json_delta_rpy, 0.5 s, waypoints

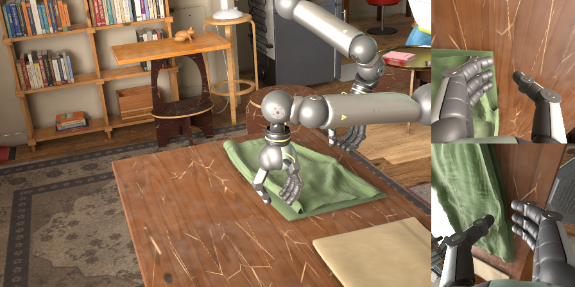R 345 -100 845, 44 6 -90, -89 -11 -44, 28, tips 0 -24 145, 23 22 147, 0 22 147, -23 22 146. L 627 118 846, 4 0 -100, 100 1 4, 30, tips 0 25 145, 23 -23 146, 0 -23 146, -23 -23 147. Base. Camera 1026 1182 1509, -21 -89 -41, -96 27 -8

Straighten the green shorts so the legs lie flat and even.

{"right": {"position": {"x": 42.4, "y": -42.7, "z": 47.0}, "rotation": {"roll": -1.9, "pitch": 13.2, "yaw": -5.9}, "thumb": {"thumb_x": 0.0, "thumb_y": -0.2, "thumb_z": 0.0}, "index": {"index_x": 0.0, "index_y": -0.1, "index_z": -0.1}, "middle": {"middle_x": 0.0, "middle_y": 0.1, "middle_z": -0.1}, "ring": {"ring_x": 0.0, "ring_y": 0.5, "ring_z": 0.0}}, "left": {"position": {"x": -4.3, "y": -1.4, "z": 0.2}, "grip": 0.24, "thumb": {"thumb_x": 0.0, "thumb_y": -0.1, "thumb_z": 0.0}, "index": {"index_x": 0.0, "index_y": -0.1, "index_z": -0.1}, "middle": {"middle_x": 0.0, "middle_y": -0.1, "middle_z": -0.1}, "ring": {"ring_x": 0.0, "ring_y": -0.7, "ring_z": 0.0}}}
